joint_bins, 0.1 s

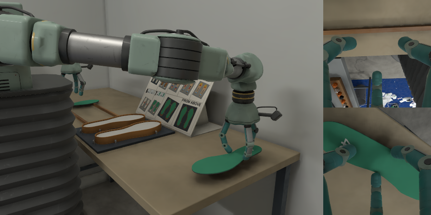R joints 82 41 -92 60 -120 94 -14, 615 -364 852, 4 1 -100, -99 -10 -4, 55, tips 0 -43 146, 30 15 148, -28 14 149. L joints 90 86 -93 131 -125 106 -46, 320 400 929, 1 0 -100, 53 -85 1, 69, tips 0 43 147, 37 -21 147, -37 -22 146. Torso joints 353. Base. Camera 42 -866 1176, 50 83 -26, 86 -52 -1

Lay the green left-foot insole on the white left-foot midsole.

131 129 127 144 127 129 125 73 128 128 128 128 128 128 128 128 128 128 128 128 128 128 128 128 125 128 128 128 128 128 128 128 128 128 128 128 128 128
